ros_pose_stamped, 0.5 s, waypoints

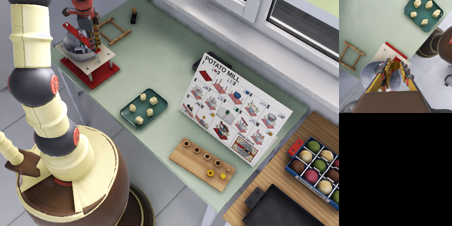R 543 161 234, 0 0 -100, -97 -25 0, 27. Base. Camera -286 -475 1254, 50 18 -85, 33 -94 0
pose: {position: {x: 0.5432, y: 0.1609, z: 0.2341}, orientation: {x: -0.791, y: 0.612, z: 0.000, w: 0.000}}
gripper: {position: 0.0267}
base: {forward: 0.0000, left: 0.0000, turn_left: 0.000}

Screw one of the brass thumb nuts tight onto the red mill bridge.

pose: {position: {x: 0.5419, y: 0.1618, z: 0.2353}, orientation: {x: -0.316, y: 0.949, z: 0.000, w: -0.002}}
gripper: {position: 0.0173}
base: {forward: -0.0003, left: -0.0004, turn_left: 0.000}
